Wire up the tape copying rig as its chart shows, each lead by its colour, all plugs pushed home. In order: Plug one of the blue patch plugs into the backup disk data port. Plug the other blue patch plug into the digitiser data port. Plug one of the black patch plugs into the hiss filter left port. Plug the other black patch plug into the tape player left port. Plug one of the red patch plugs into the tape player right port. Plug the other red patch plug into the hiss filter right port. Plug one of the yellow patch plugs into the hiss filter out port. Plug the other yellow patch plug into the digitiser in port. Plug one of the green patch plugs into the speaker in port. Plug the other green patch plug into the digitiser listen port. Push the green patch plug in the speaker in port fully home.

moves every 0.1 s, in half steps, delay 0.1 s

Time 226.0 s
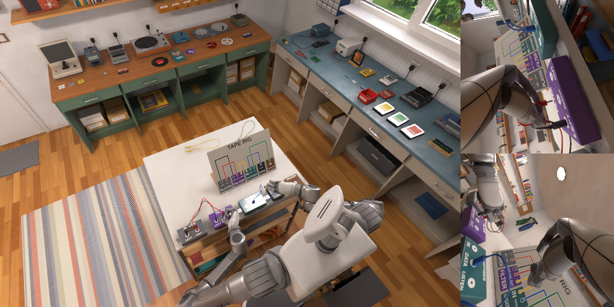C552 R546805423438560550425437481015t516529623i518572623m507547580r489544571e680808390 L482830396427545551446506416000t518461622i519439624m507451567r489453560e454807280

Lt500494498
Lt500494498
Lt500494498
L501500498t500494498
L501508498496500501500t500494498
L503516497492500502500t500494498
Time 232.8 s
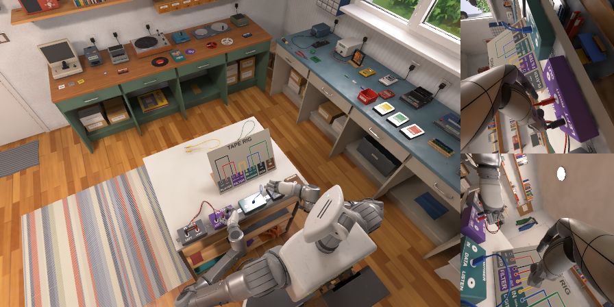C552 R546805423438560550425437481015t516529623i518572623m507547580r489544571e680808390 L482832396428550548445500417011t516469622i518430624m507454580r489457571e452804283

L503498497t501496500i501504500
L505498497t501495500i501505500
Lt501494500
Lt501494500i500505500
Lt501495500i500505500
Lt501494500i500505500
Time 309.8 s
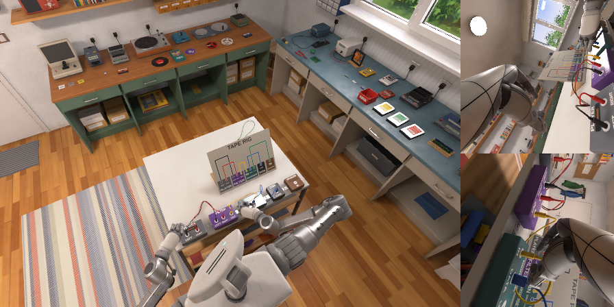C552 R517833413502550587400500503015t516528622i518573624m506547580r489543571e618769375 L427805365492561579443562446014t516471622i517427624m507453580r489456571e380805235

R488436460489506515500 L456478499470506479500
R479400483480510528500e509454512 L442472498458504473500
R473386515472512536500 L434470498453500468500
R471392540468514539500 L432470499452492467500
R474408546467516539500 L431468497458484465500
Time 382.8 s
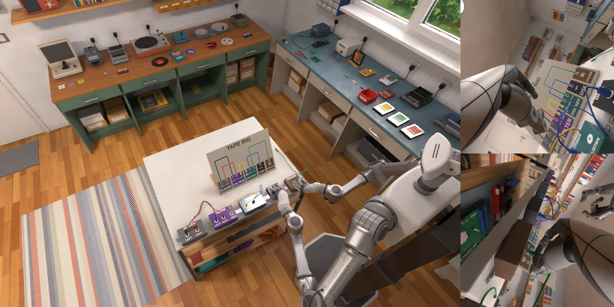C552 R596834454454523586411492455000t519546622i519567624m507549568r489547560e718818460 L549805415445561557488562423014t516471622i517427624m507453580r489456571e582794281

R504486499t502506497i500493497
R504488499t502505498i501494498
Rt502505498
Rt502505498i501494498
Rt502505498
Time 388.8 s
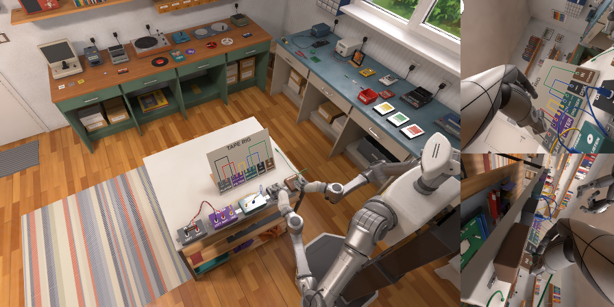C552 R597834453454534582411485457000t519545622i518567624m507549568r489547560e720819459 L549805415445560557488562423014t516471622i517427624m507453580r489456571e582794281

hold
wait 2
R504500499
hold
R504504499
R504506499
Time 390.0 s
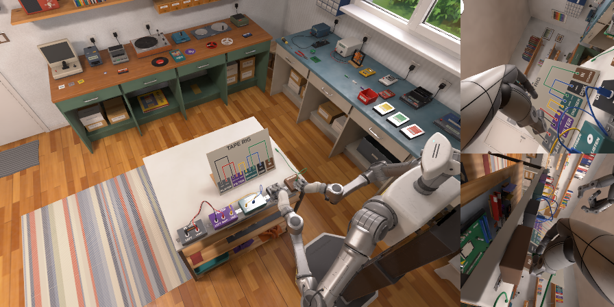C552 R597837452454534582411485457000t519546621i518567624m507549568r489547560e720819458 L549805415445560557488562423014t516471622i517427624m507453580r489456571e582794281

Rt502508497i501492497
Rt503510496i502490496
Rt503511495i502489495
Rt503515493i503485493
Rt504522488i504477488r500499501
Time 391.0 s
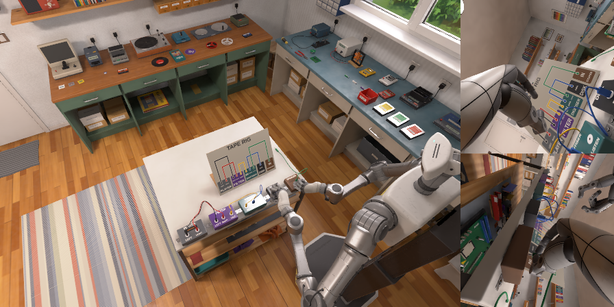C552 R597837453454535582411485457000t519546621i518567625m507549568r489546561e720819458 L550805415445560557488562423014t516471622i517427624m507453580r489456571e582794281

R502508500
R500508502
R502508501
R502510500
R502512500e497498505
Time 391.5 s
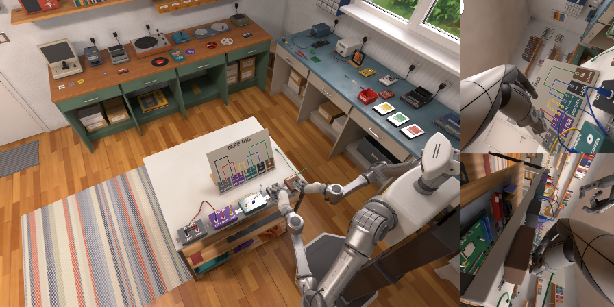C552 R597838453454534582411485457000t519546621i518567625m507549568r489547560e721820458 L550805415445560557488562423014t516471622i517427624m507453580r489456571e582794281

R500514502e497498505
R500514502
R502516501
hold
hold
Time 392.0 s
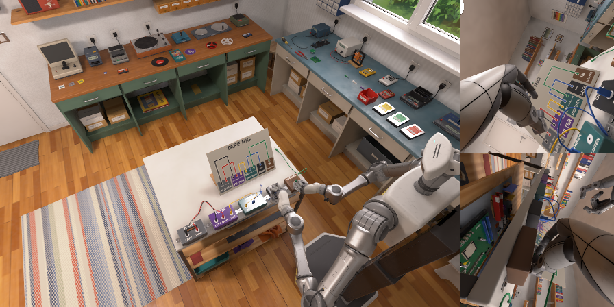C552 R597840453454534582411484457000t519546621i518567625m507549568r489547560e720820458 L550805415445560557488562423014t516471622i517427624m507453580r489456571e582794281

hold
R502502500
R502498500
hold
hold
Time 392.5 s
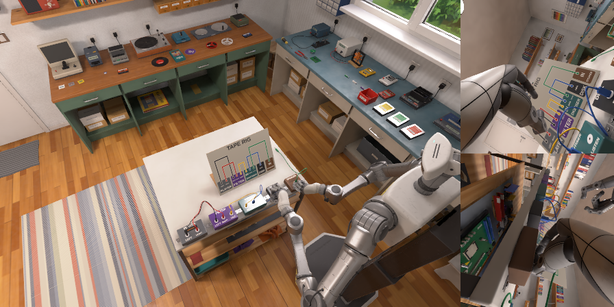C552 R597840453454535582411485457000t519546621i518567625m507549568r489547560e720820458 L549805415445561557488562423014t516471622i517427624m507453580r489456571e582794281

hold
Rt502512495i502486494
Rt500499500i500499500
Ri500501500
hold
Rt500499500i500502500
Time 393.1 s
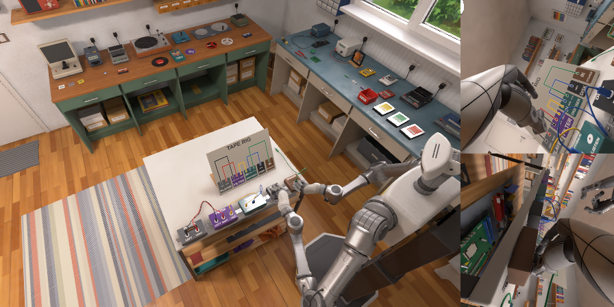C552 R597839452454535582411485457000t519545621i518568625m507549568r489547560e720819458 L549805415445560557488562423014t516471622i517427624m507453580r489456571e582794281

Rt500498500i500502500
Rt499493500i499506499m500500501r500500501
Rt497484501i499507499m500499505r500498505
Rt497480501m500499506r500497507
Rt497482500i500501499m500500506r500497507
Rt498487500i500498500m500500506r500499506
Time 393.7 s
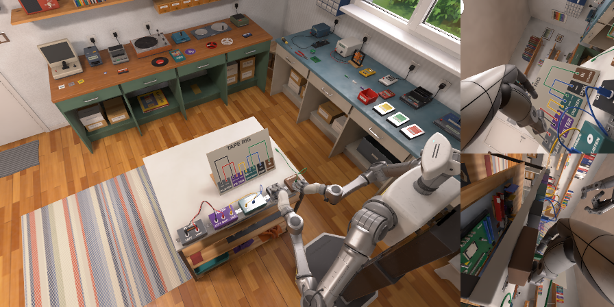C552 R597840453454535582411485457018t516527622i517576624m507548574r489544567e720819458 L549805415445560557488562423014t516471622i517427624m507453580r489456571e582794281

Ri501497500m500499506r500499504
Rt499497501i500498500r500500503
Rt500500501
Rt500502501
Rt500503501
Rt501504501
Rt501505500m500500501
Rt501505500
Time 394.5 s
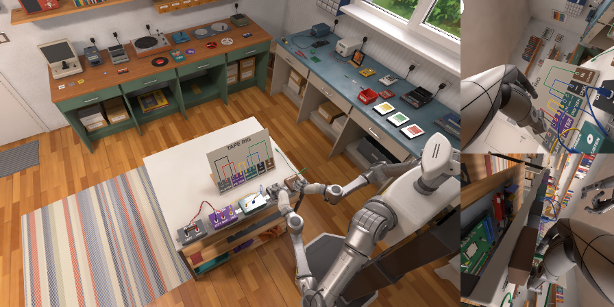C552 R597839453454535582411485457020t515524623i517573624m507547580r489544571e720819458 L550805415445560557488562423014t516471622i517427624m507453580r489456571e582794281

Rt501505500
R507494488t501505500 L500488508499502496500
R520484466 L496474526495506487500
R522454457489502505500 L492456549489510474500
R515414467472508511500t500500499e496508484 L486440569482512461500
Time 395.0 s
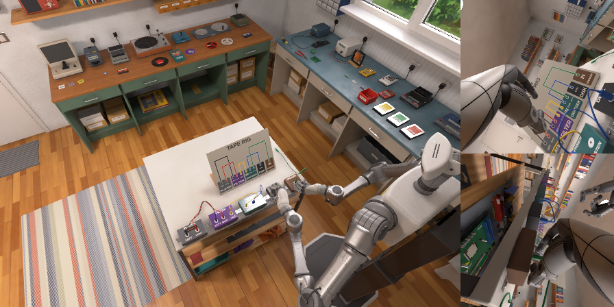C552 R599837448454535582411485457013t516530623i517573624m507547580r489544571e722821456 L549802419451565557490561422014t516471622i517427624m507453580r489456571e568784285

R500388492458512515500e479502491 L486428586478510454500
R488384517453514518500t500499500e466498496 L486426594475504451500e376340614
R493394539449514519500t500499500e475494506 L495436596476494452500e412394619
R512406555447510519500 L510450598478484454500
R533418566447504519500 L527470598483474457500
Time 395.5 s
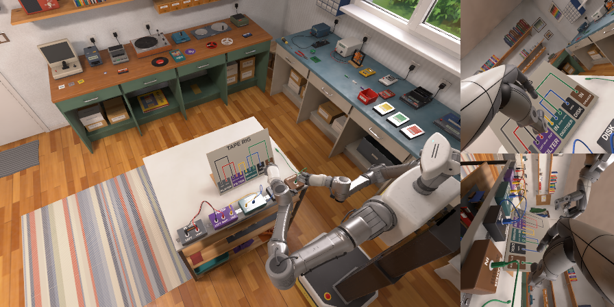C552 R598814449456557570411461475014t516530622i517573624m507547580r489544571e718821456 L546789439481587546508548412014t516471622i517427624m507453580r489456571e542754307

R551430574447502517500 L537486598486466460500
R569446580448498515500 L544500594491462463500
R587460585450494515500e616458553 L549508589494458467500
R602468588450496515500e638448550 L554518585497454470500
R609472588447504511500 L555522581500452473500
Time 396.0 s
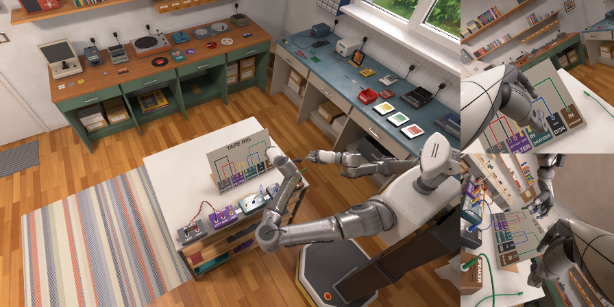C552 R611799467446576537418443498014t516529622i517573624m507547580r489544571e735814466 L555787462503594533548528417014t516471622i517427624m507453580r489456571e536764342

R608478586449512511500 L558530576502452477500e545572629
R606478585451518510500 L559534572505450478500e556570624
R601480582453524510500 L560540567507448480500e569570619
R596482577455530509500 L560544565508448484500e579570610
R590484572457536509500 L559546564511448485500e586562604
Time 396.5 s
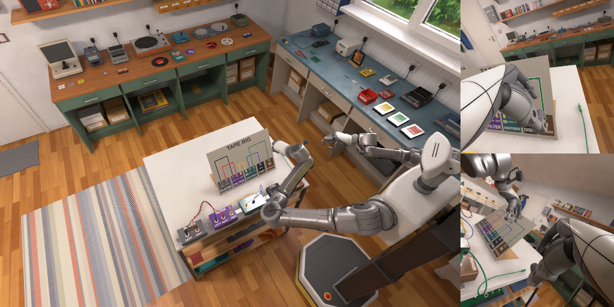C552 R639793489440580507426442534014t516529622i517573624m507547580r489544571e768801470 L569795482509592538583514446014t516471622i517427624m507453580r489456571e548782374

R587486567459538510500 L559550562511446485500e593554598
R584486564464540511500 L556552560511446487500e599548591
R582488562466542513500 L554554561514446488500e603540583
R571490552470538512500 L550558560514446490500e606534579
R555492540476532510500 L546562559514446490500e607526574
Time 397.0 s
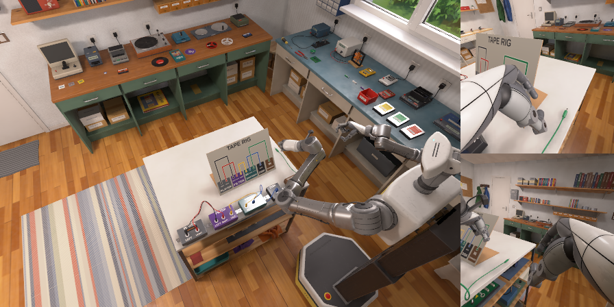C552 R663789508432573499453457577014t516529622i517573624m507547580r489544571e785799458 L583809501499587550600503496014t516471622i517427624m507453580r489456571e576796401

R533496527485522508500 L536570555513446493500e608516568
R513500511 L525580551511446495500e606506562
L506588540508452500500e593500551
L481590521503462503500e569498536
L469576508501474504500e545496524
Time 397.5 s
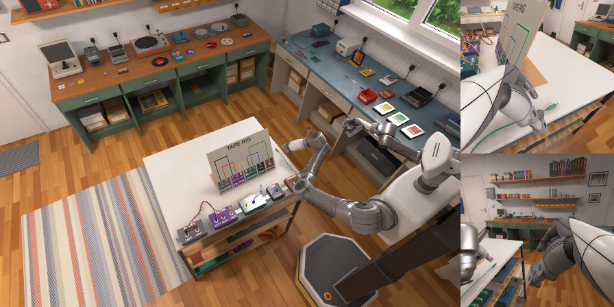C552 R669788513428570501465463586014t516529622i517573624m507547580r489544571e786801455 L588827513481583552593498537014t516471622i517427624m507453580r489456571e596798414

L475550500501484504500
L489526497
L499510496
L501502498500500500500
hold
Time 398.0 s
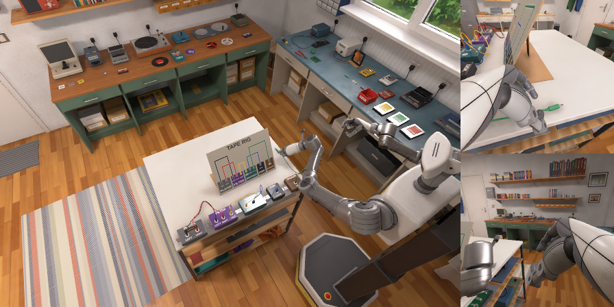C552 R669788513429570501465463586014t516529622i517573624m507547580r489544571e785802455 L582839515472582549587500549014t516471622i517427624m507453580r489456571e602798417

hold
hold
L499498496
R497498495 L499498494
R494498493
hold
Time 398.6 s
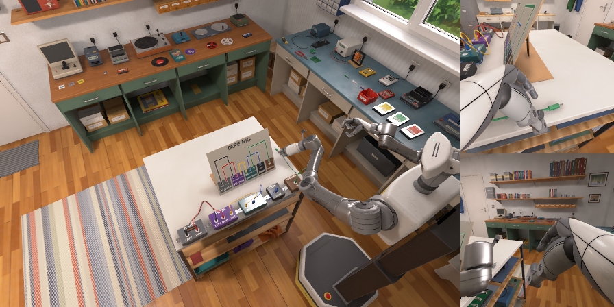C552 R669788513429570501465462586014t516529622i517573624m507547580r489544571e785802455 L582839514472582549587500549014t516471622i517427624m507453580r489456571e602798417

hold
hold
L488506509500498500500
L477514524500496500500
R500498498 L471524532498496500500
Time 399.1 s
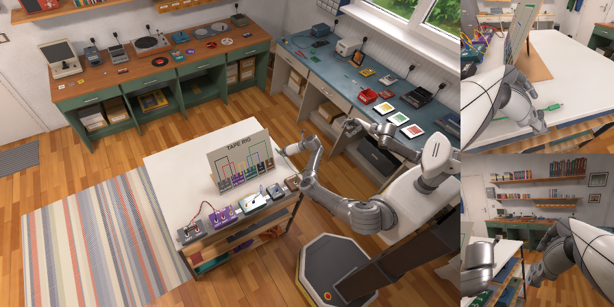C552 R668788513429570501465462586014t516529622i517573624m507547580r489544571e785802455 L580840516472583549587500550014t516471622i517427624m507453580r489456571e604796419

L473528532500496498500e534456545
L478528520500496500500e530460538
L486524510e525470527
L492522500e521482517
L497516497501500498500e515490511
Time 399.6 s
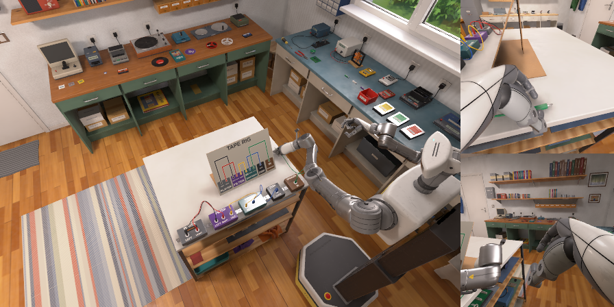C552 R668788513429570501465463586014t516529622i517573624m507547580r489544571e785802455 L575848523470583547585501552014t516471622i517427624m507453580r489456571e610788427

L499510496e515492509
L499506496e510494508
Le510494506
hold
hold
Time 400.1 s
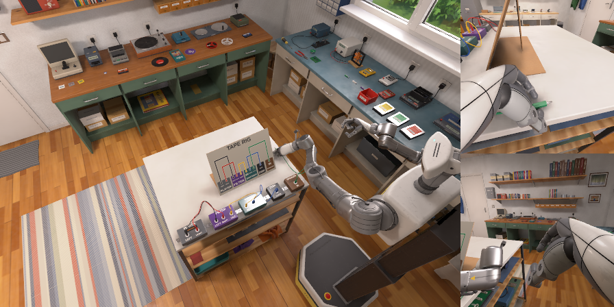C552 R668788513429570501465462586014t516529622i517573624m507547580r489544571e785802455 L575850523471583548585500552014t516471622i518428624m507453580r489456571e611787427

hold
Lt500499500i500502500
Lt501496500i501505500
hold
L500504494i500505500
Lt500497501i500504501
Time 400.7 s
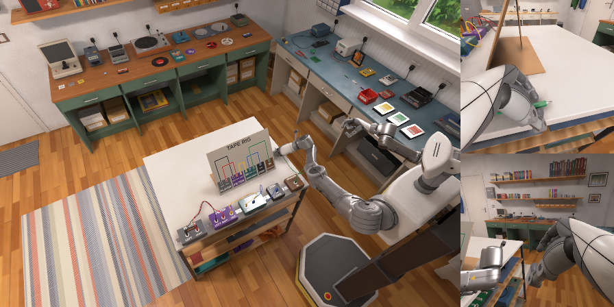C552 R668788513429570501465463586014t516529622i517573624m507547580r489544571e785802455 L575850523471583548585500552008t517467621i519432623m507453580r489456571e611787427

Lt500497501i500504501
Lt500497501i500504501
Lt501496500i501505500
Lt501496500i501505500
Lt500499500i500505500
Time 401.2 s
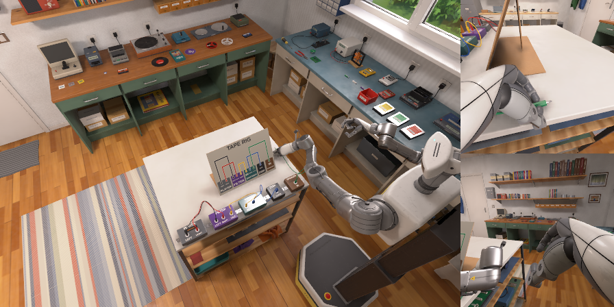C552 R668788513429570501465462586014t516529622i517573624m507547580r489544571e785802455 L575850523471583548585500552002t517464622i519437624m507453580r489456571e611787427

Lt500495499i500505498r500500499
Lt501489497i502510495m500500497r500500497
Lt502484495i503514492
L499500494t502485495m500500496r500500497
L499494494t501486495m500500497r500500497e495496505
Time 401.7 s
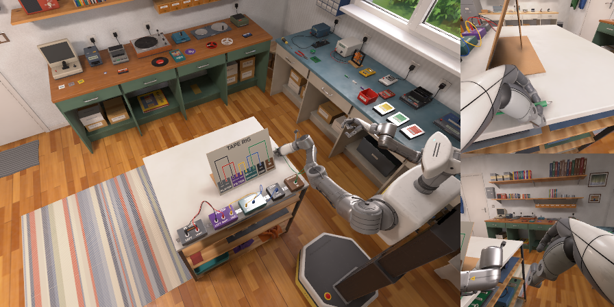C552 R668788513429570501465463586014t516529622i517573624m507547580r489544571e785802455 L575850523471583548585500552000t518462622i520440624m507453578r489456569e611787427

L499486494t501486495m500500497r500500497e486492503
L499476494t501488496i501512494m500500497r500500497e482492502
L499470494t501492497i500508496m500500497r500499497e484496500
L499466494t501494498i500506497m500500497r500499497
L501464496t500493498i500507497m500500497r500499497
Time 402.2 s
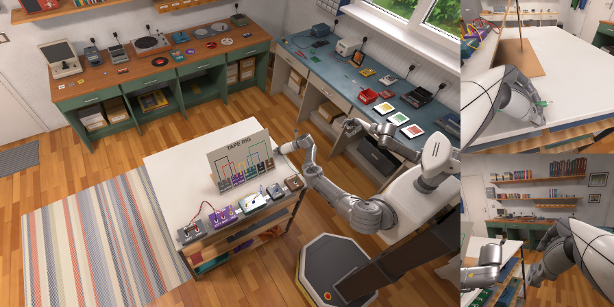C552 R668788513429570501465463586014t516529622i517573624m507547580r489544571e785802455 L575846523471583548585500552000t518461622i520440624m507453573r489456564e606786426

L499464496t501491497i501509496m500500497
L500476498t501493498i501507497m500499497r500499498
Lt500493498
Lt500493498m500499499r500499499
Lt500493498r500499499
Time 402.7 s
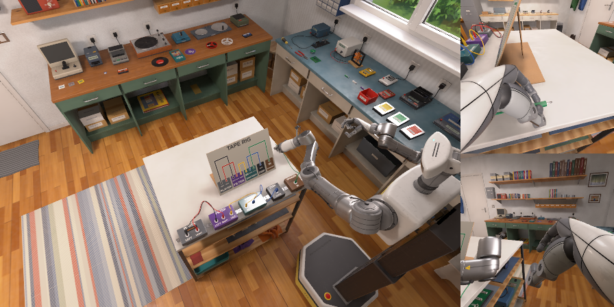C552 R668788513429570501465463586014t516529622i517573624m507547580r489544571e785802455 L575840523471583547585500552000t518462622i519440624m507452568r489454561e602786426

L501494496500500502500
L509474496500508506500
L521450495497520511500
L532420494494534518500t500492497
L537400491494542524500t501491496i502509495e433486480
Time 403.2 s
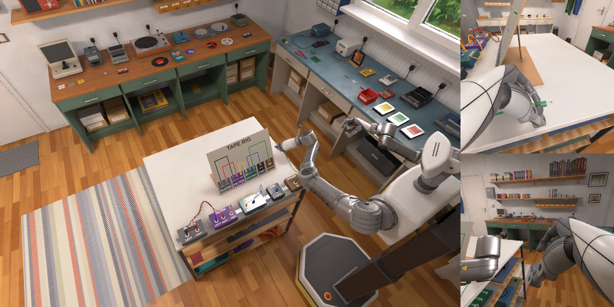C552 R668788513429570501465463586014t516529622i517573624m507547580r489544571e785802455 L577835523470582549588504547000t518462623i519440624m507452568r489453560e599786424

L530400480490546525500t501489496i502510495e425476480
L517414469482544527500t501488496i502512494e424470476
L499432457476542527500t501487495i502513493e420468470
L486446446471540526500t501486494i502514492
L476456438467538525500t501486494
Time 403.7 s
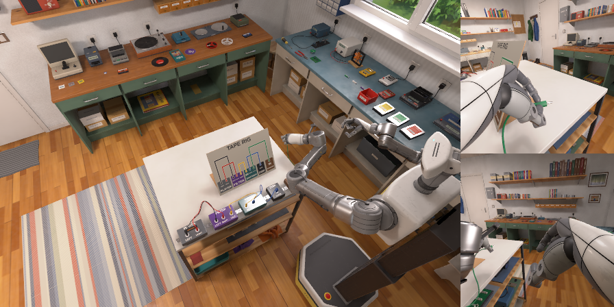C552 R668788513429570501465463586014t516529622i517573624m507547580r489544571e785802455 L583811516471582548595531505000t518461622i522440624m507452568r489453560e575779415

L471464433463534526500t501485494
L468472430461532526500t502485494e430454458
R499498496 L465478426461530526500e431450455
R486500485504496499500 L460482423461528526500e434448452
R468504473510494500500 L456486422459528527500e440450449
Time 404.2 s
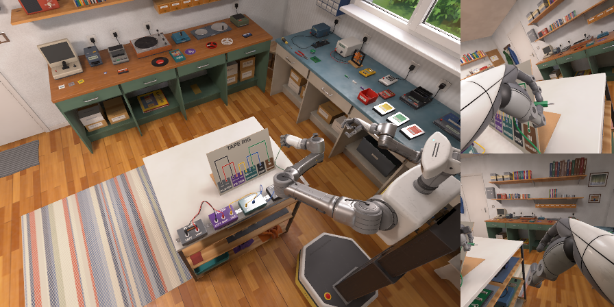C552 R668788513429570501465462586014t516529622i517573624m507547580r489544571e785802455 L576804500464587533583546469000t518461622i526442623m507452568r489453560e560770406

R450508457518490500500 L453492421457526525500e444448448
R436512444522486499500 L453496419457524525500e450448449
R429512439524484498500 L452500415457524525500e453450444
R429512439525484500500 L453504413457526527500t504484493i496513493e455454437
R429514437525484500500 L456508408457526527500e459454434
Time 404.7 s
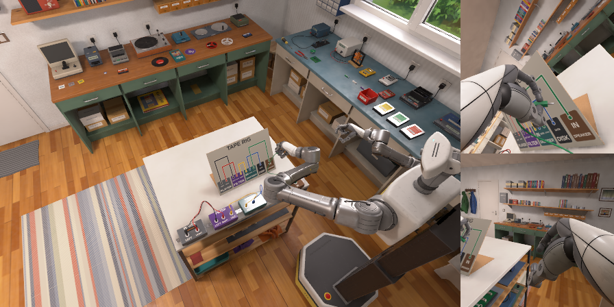C552 R655790502429570505456450575014t516529622i517573624m507547580r489544571e775810453 L563803479448585511560545434000t518461622i526442623m507452568r489453560e545758392

R431514439525486500500 L459512403459526527500t505484493e462454431
R431512439525486502500 L460516399459528527500t505484493i493512493e467460426
R431514439525486502500 L464522396459528527500t506484493e470464423
R431514439525486502500 L466526391461528526500t506483493e476468419
R431516439525488502500 L473534383465530525500t507484493i497513493e481474414
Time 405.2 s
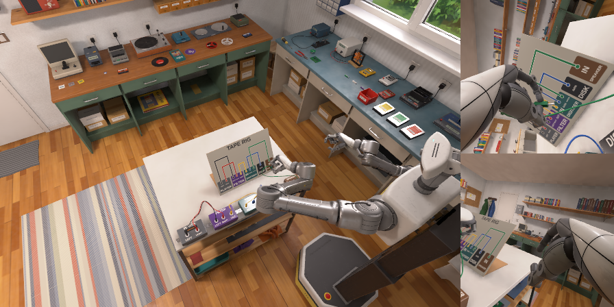C552 R635795485428568513448434554014t516529622i517573624m507547580r489544571e757822447 L551807450428569498528526407000t518461623i525442623m507452568r489453560e534745368

R432514441524488504500 L486546380471532524500t507484493e483486405
R432514441524488504500 L499558379478532518500t507484493i499512493e491502405
R434514440526488504500 L508568385487536514500t507484493i502511494e495504406
R434514442523490502500 L511572396492544510500t507484493
R447512453519492503500 L507562428494550510500t507484493
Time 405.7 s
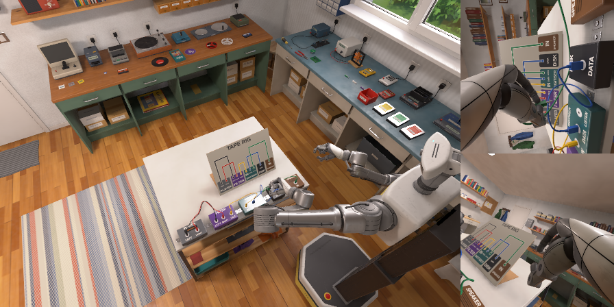C552 R616799470425562521445423532014t516529622i517573624m507547580r489544571e743828438 L549820421417555510494509401000t518461622i519441624m507452568r489453560e532744344

R463508466513494503500 L495548462496552507500t507484493e506482418
R484504484507496502500 L474532504497550505500t507484493e505470445
L458522529499544504500t506484493
L452514539499528502500t506485493
R502498501 L457508533t506485493
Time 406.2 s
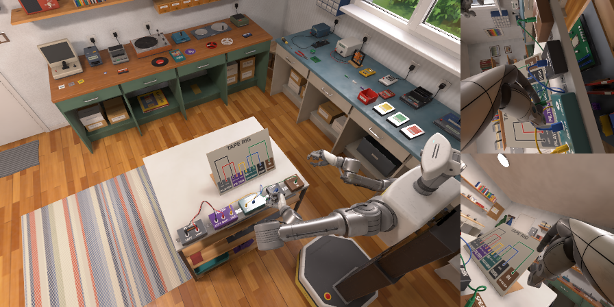C552 R609800465423559523445420523014t516529622i517573624m507547580r489544571e739830435 L544830419424550542454505411000t518461622i519441624m507452568r489453560e533739333

L470502522t506485493
R503498497 L484500512t506484493
L495498505t506489495i502508496
Lt504493497i501505497m500499499
L502498501t504493497
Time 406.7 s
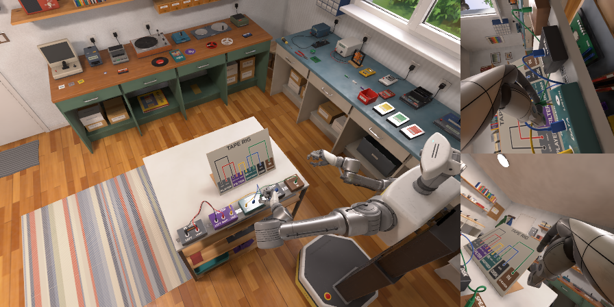C552 R609800465423559523445420523014t516529622i517573624m507547580r489544571e738830435 L538831423425550543452505412000t518461622i519440624m507452568r489453560e533738334

Lt504493497
Lt504493498
Lt503493498
R504498499 Lt503493498
R507500502 L504498501500502500500t503493498
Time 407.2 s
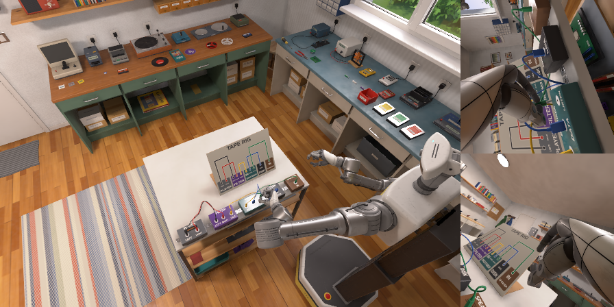C552 R609800465423559523445420523014t516529622i517573624m507547580r489544571e739830435 L538831424425551543452505412000t518461622i519440624m507451567r489453560e533738334

R507500502 Lt503493497
L504496501500500500500t503494497
Lt503494497
Lt503494498
Lt503493498
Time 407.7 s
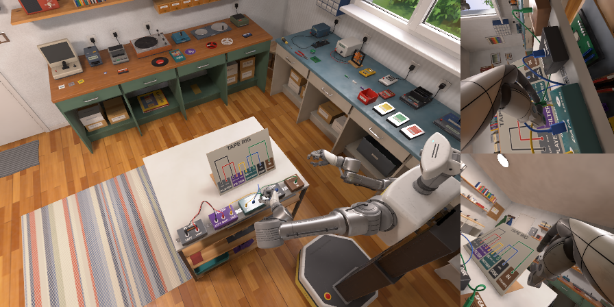C552 R610800465423559523445420523014t516529622i517573624m507547580r489544571e739830435 L538831424426551544452505413000t518461622i519440624m507451567r489453560e533738334

L501504498497500505500t503493498i501506498
L501514496492500510500t503493498
L501514498492500510500t503493498
L504508499495500505500t503493497i501507497
L503502497t503494497
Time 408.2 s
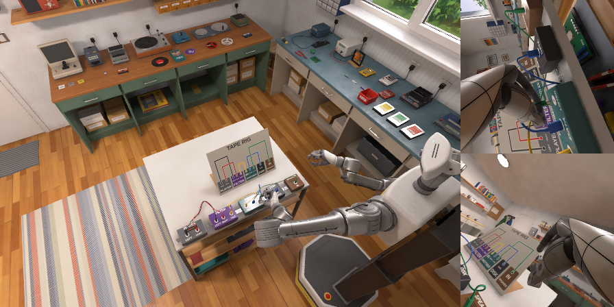C552 R610800465423559523445420523014t516529622i517573624m507547580r489544571e739830435 L538833424423549542452499413000t518461622i519440624m507451567r489453560e533740336

L503502497t503494497
L502504500t503493497
L502506500t503493497
L502504500t503493497e499500511
L504504499t503493498
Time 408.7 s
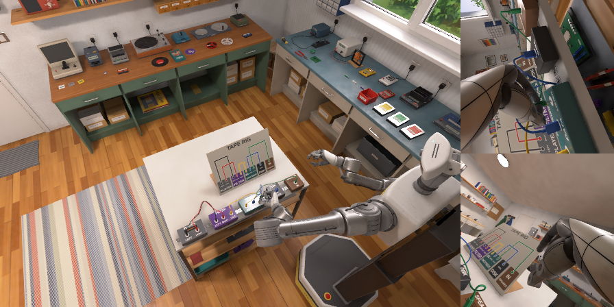C552 R610800465423559523445420523014t516529622i517573624m507547580r489544571e739830435 L538835423423549542452499412000t518461622i519440624m507451567r489453560e533741337

Lt503492497i502508496
L502502500t501493498
Lt501491497i502509496
Lt501490496i502510495
Lt501488496i502512494
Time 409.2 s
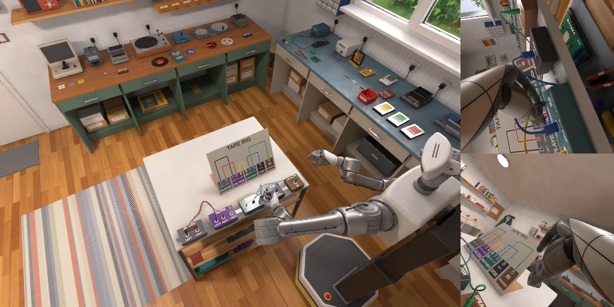C552 R610800465423559523445420523014t516529622i517573624m507547580r489544571e739830435 L538835423423548542452499412000t518461622i520440624m507451567r489453560e533741337

Lt502481492i503518489m500501501r500500501
Lt503476489i504523485
Lt503476488
Lt503475488i505523485
L502502500t503475488
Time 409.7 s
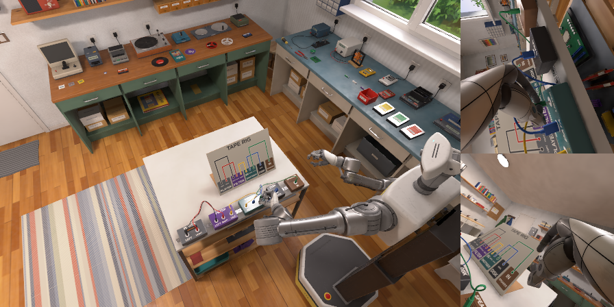C552 R610800465423559523445420523014t516529622i517573624m507547580r489544571e739830435 L538835423423549542452499412000t518461622i519441623m507452568r489453561e533741337

L502504500t503475488
L502508500t503475488
L501510498t503475488r500500499
L501508498t503475488
L503508497t503475488
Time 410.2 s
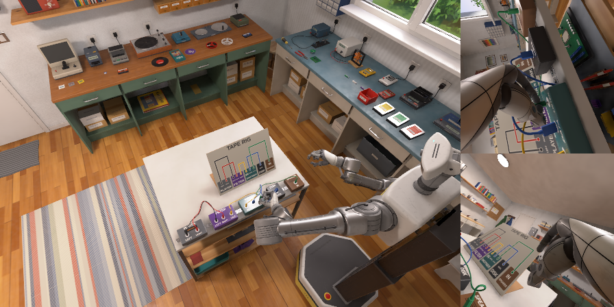C552 R610800465423559523445420523014t516529622i517573624m507547580r489544571e739830435 L538836423423548542452499412000t518461623i519441624m507452568r489453560e533742338

L501510498t503475488
L501514498t503475488
L501514498t503475488i505524485
L501516498t503475488
Lt503475487i505524484
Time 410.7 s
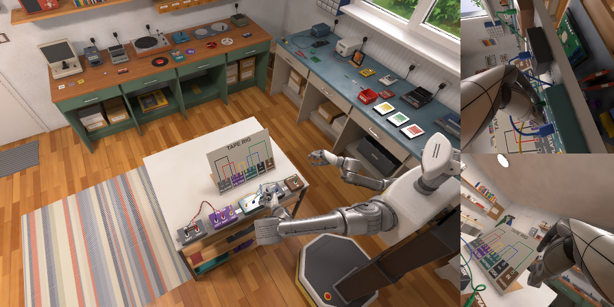C552 R610800465423559523445420523014t516529622i517573624m507547580r489544571e739830435 L538838424423548542452499412000t518461623i519441624m507452568r489453560e533743338

L501510498t503475487
Lt503474487
Lt503474487
Lt503474487
L501508498t503474487
L501504498t503474487
L501500498t503474487
L501496498t503475487
